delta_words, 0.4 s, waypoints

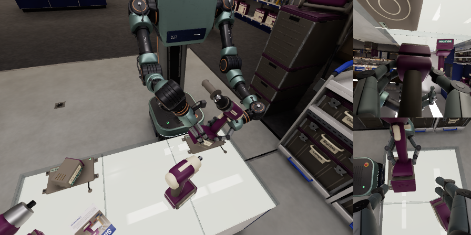R 101 515 449, 48 86 17, 35 -1 -94, 98, tips 0 -58 146, 12 56 147, -12 57 146. L 190 611 515, -89 32 -31, 34 3 -94, 58, tips 0 40 145, 12 -35 146, -12 -35 147. Camera 746, 2 71 71, 100 -3 0

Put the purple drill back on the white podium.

R right 64 up 129 near 36 tipnear 8 tipleft 14 open 1t500500500i500500500m500500500 L right 1 up 4 away 1 tipaway 0 close 15t500473493i500519496m500524494
